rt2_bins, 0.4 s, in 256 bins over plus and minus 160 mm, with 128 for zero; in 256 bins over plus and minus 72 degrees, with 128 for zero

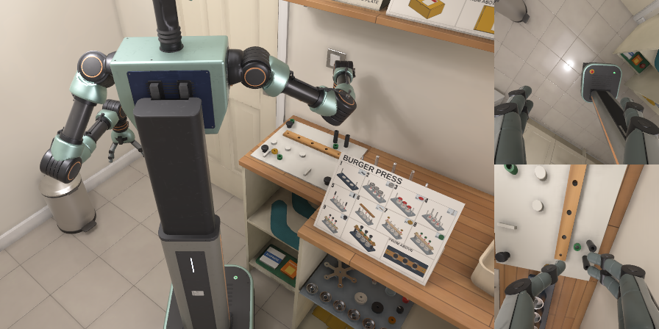R 417 -577 166, 0 0 -100, 94 -34 0, 31, tips 0 -25 145, 12 24 147, -12 24 146. L 215 283 127, 0 0 -100, 0 -100 0, 126, tips 0 75 145, 12 -74 147, -12 -74 147. Base. Camera -1047 -255 1203, 75 3 -66, 2 -100 -3

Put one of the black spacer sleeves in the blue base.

0 135 124 113 128 128 128 192 128 128 128 128 128 128 128 128 128 128 128 128 128 128 128 0 128 128 128 128 128 128 128 128 128 128 128 128
